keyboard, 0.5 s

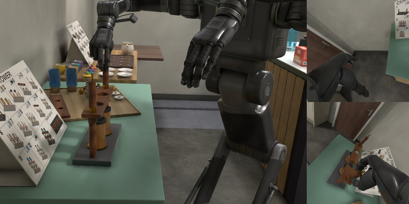R -162 273 1214, 0 100 0, -9 0 -100, 27, tips 15 26 125, 23 68 125, 6 68 125, -10 40 66, -22 39 59. L 121 183 754, 0 100 0, 69 0 72, 96, tips 15 12 123, 21 -106 124, 4 -106 125, -13 -107 122, -28 -104 102. Base. Camera 528, 1 31 95, 100 -4 0

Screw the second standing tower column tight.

R> d2 s1 x17 thumb 0 11 1 index 0 -10 0 middle 0 -11 0
